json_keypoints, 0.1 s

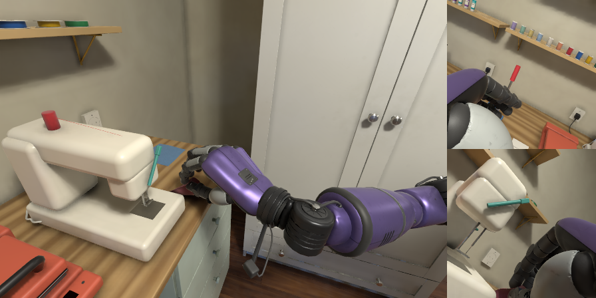R 1005 -371 86, 77 -31 -56, 52 -21 83, 0, tips 27 73 216, 37 95 216, 7 104 220, -22 105 213, -48 108 191. L 844 232 378, 52 -66 -54, -80 -60 -3, 168, tips 26 19 216, 37 -182 218, 7 -183 219, -22 -184 213, -49 -181 180. Camera 746 96 494, 28 -82 -49, -94 -33 1
{"right": {"points": [913.1, -333.3, 153.9, 999.7, -368.5, 77.9, 1010.3, -372.8, 94.8], "thumb": [27.0, 72.7, 216.4], "index": [36.8, 94.5, 216.0], "middle": [7.2, 104.0, 219.6], "ring": [-21.7, 105.0, 212.9], "little": [-48.2, 108.0, 191.4]}, "left": {"points": [781.9, 311.5, 443.3, 768.8, 175.5, 375.7, 919.0, 288.4, 380.9], "thumb": [26.3, 18.5, 216.2], "index": [36.9, -182.4, 218.3], "middle": [7.0, -182.9, 219.3], "ring": [-21.9, -184.0, 212.7], "little": [-49.1, -180.8, 180.0]}}

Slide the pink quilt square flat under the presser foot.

{"right": {"points": [930.3, -317.0, 160.1, 1018.7, -351.5, 86.0, 1028.8, -355.6, 102.7], "thumb": [29.7, 86.2, 211.7], "index": [35.9, 83.4, 211.3], "ring": [-21.7, 104.2, 212.9]}, "left": {"points": [782.3, 311.5, 442.7, 768.9, 175.5, 375.3, 919.3, 288.1, 380.3]}}
